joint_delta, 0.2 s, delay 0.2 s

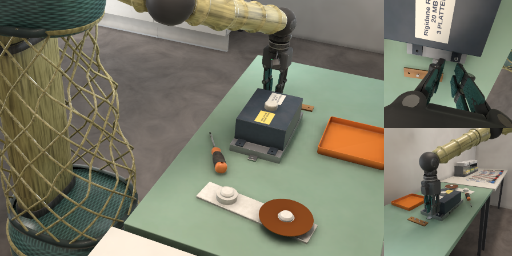R joints 84 12 72 83 -95 -70 -11, 751 122 889, 1 0 -100, -99 10 -1, 25. Torso joints 810. Camera 1088 -1363 1701, -32 78 -54, 92 40 3

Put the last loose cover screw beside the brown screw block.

R499515492527491510452500
